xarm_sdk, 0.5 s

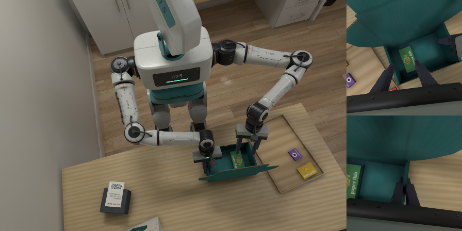R 496 83 36, 33 0 -94, 0 -100 0, 9. L 451 274 123, 34 -8 -94, -23 -97 0, 63. Base. Camera 709 -34 1174, -43 -1 -90, 14 99 -7
right.set_servo_cartesian([495.7, 83.3, 35.7, -179.7, -19.3, -0.1])
right.set_gripper_position(58)
left.set_servo_cartesian([450.5, 273.7, 123.2, 180.0, -20.3, -13.0])
left.set_gripper_position(422)
base.move(0.0, 0.0, 0.0)

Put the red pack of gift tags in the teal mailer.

right.set_servo_cartesian([495.7, 82.8, 33.1, -179.7, -20.0, -0.2])
right.set_gripper_position(3)
left.set_servo_cartesian([420.9, 308.2, 121.5, 179.9, -20.1, -33.8])
base.move(-0.1, -0.1, 0.0)
